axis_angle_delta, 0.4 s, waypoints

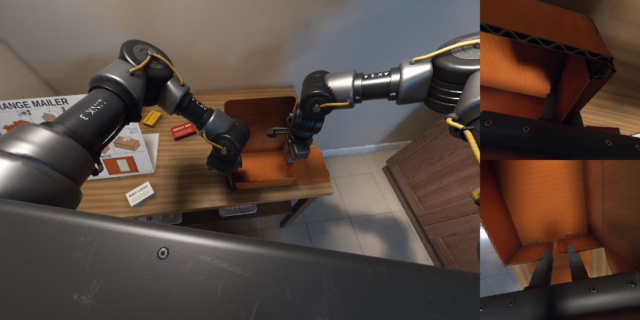R 498 -115 877, 7 0 -100, 96 28 7, 25. L 458 115 824, 43 10 -90, -24 97 -1, 10. Base. Head 8 60. Camera 110 11 1476, 49 7 -87, 14 -99 0

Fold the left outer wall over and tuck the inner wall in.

right position: -0.5 -0.5 1.0; rotation: 0.06 0.99 0.10 4.0; gripper: 6.4
left position: 0.4 0.3 0.4; rotation: 0.23 -0.97 0.05 3.6; gripper: 0.9
base: 0.0 0.0 0.0
head: -0.1 0.0
